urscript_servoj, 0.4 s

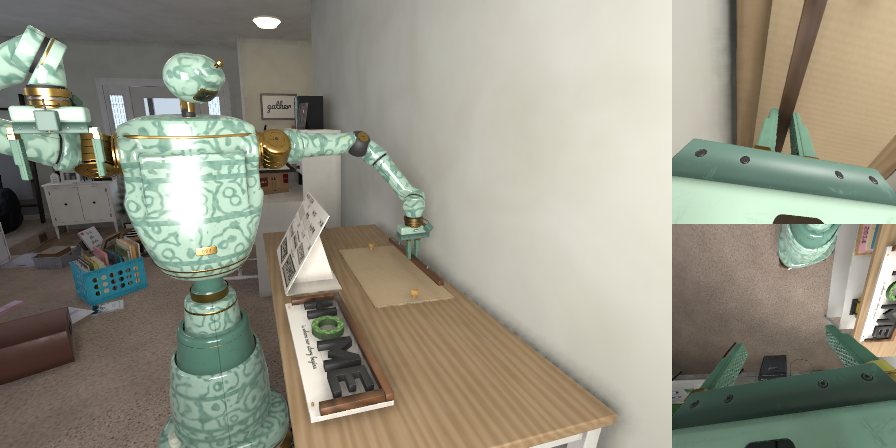R joints 127 58 -84 123 -110 137 -161, 330 -245 459, 0 -1 -100, 0 100 -1, 110. L joints 46 98 -95 71 -74 49 -64, 184 718 67, 0 4 -100, -21 -98 -4, 17. Torso joints 368. Base. Camera 1157 -35 548, -87 39 -29, 41 91 -1
servoj([2.2087, 1.0144, -1.4683, 2.1427, -1.9123, 2.3872, -2.8132]) # right
rq_move(0) # right
servoj([0.8005, 1.7025, -1.6573, 1.2373, -1.2870, 0.8481, -1.1104]) # left
rq_move(215) # left
set_torso([0.368])
set_base([0.000, 0.000, 0.0000])

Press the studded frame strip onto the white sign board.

servoj([0.8110, 1.6375, -1.4311, 1.4453, -1.6823, 1.0274, -0.7190]) # left
rq_move(254) # left
set_base([0.000, 0.000, 0.0001])
